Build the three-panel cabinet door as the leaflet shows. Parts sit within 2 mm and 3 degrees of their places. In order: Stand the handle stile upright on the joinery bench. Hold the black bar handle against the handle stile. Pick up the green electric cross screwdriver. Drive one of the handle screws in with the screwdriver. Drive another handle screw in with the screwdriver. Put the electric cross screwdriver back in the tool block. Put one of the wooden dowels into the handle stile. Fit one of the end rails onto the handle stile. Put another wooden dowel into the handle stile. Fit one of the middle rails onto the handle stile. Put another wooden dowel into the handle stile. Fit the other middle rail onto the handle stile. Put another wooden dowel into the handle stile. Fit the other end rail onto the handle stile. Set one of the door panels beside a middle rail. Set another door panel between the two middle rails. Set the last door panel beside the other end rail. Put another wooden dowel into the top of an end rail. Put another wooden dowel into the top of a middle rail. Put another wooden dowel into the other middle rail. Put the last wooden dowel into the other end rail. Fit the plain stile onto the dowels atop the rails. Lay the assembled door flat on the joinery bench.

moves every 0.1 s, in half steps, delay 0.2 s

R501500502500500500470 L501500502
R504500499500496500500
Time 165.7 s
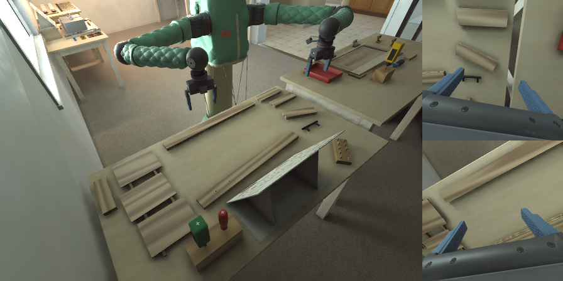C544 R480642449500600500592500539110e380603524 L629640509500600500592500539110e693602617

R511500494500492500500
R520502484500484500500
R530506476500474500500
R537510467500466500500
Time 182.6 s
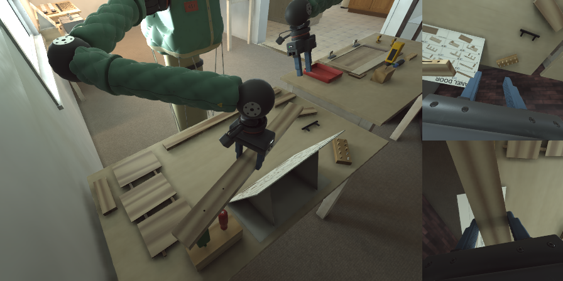C544 R521623345500600500422500562055e402555387 L586606443523592468581500558045e649553562

hold
hold
hold
L498502501
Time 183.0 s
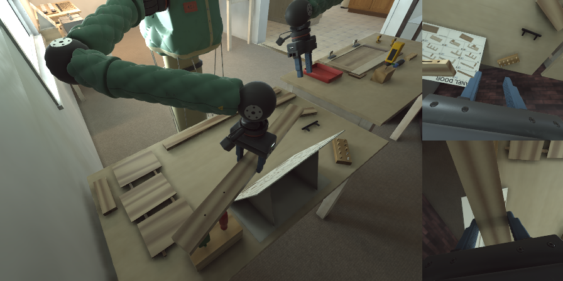C544 R521623344500600500421500562055e402556385 L586606442523592468581500559045e649553560

hold
hold
hold
R500498517501500504500 L491504503499504498500
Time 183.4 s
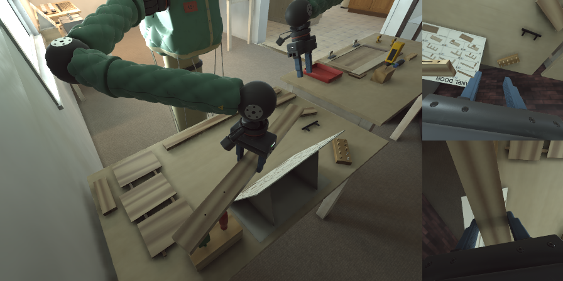C544 R521624343500600500421500562055e402556385 L586606442523592468581500559045e649553560

R500498534501502508500 L479508501500510496500
R501506559503504514500 L462514501503520490500
R499514579504506518500 L451522501503526486500
R502530593508506523500 L442530500503530484500
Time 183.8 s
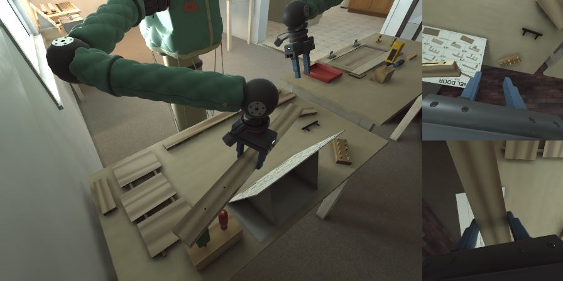C544 R521624348496600500422497563055e403555385 L583607441523592467584498555045e648553559

R504544597511506524500e546516498 L438534499503532484500
R505558594513506523500e549522499 L440540499504534482500
R502564587512506521500 L444542499504534482500e484502451
R504572586514506520500 L442546500506534481500
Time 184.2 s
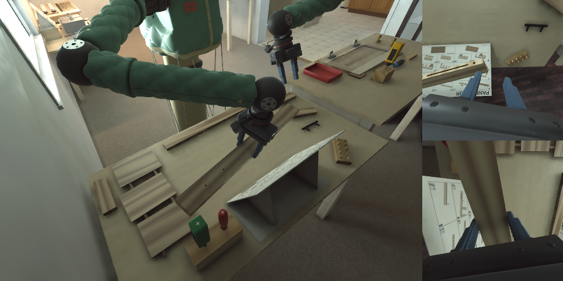C544 R521631366480598506427481566055e409557385 L572613441526590464593487535045e646555551

R505576581514508520500 L444544499506534481500
R506580579517508517500 L445548501506534481500
R505578577519508516500 L449548500506532481500
R505578577521508516500 L449550500506532481500
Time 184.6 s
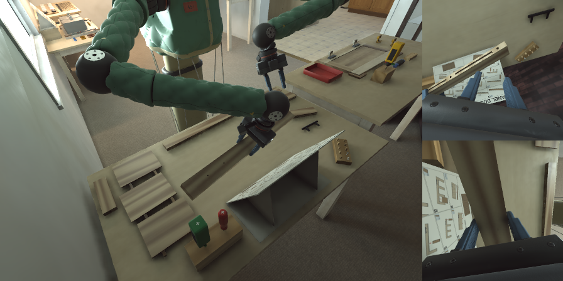C544 R522646383466593516436465568055e417565385 L560623440529587461596473511045e642556540

R508578578521508516500e552556515 L449552500506532481500e471508445
R507574576520508514500e551558517 L451552501506532481500
R509566582522510513500e544558520 L453552500505530479500
R509550588526510512500e535558521 L453552500507530478500
